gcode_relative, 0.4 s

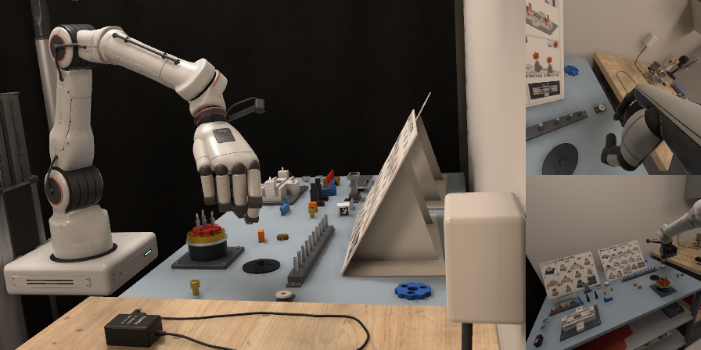R 602 -307 123, 0 -1 -100, 55 -83 1, 19, tips 24 38 154, 24 94 156, 9 62 104, -14 57 93, -30 56 84. Base. Camera 940 -1378 424, -26 95 -19, 96 25 -9

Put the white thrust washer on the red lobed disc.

G91 G1 X56.9 Y-67.4 Z-29.4 A-0.1 B-0.1 C-2.5 S13.0
M100 (thumb) -0.6 -4.6 1.6
M100 (index) -0.7 2.9 1.8
M100 (middle) 0.0 -0.2 3.3
M100 (ring) 0.0 0.8 2.5
M100 (little) 0.6 -0.1 2.5
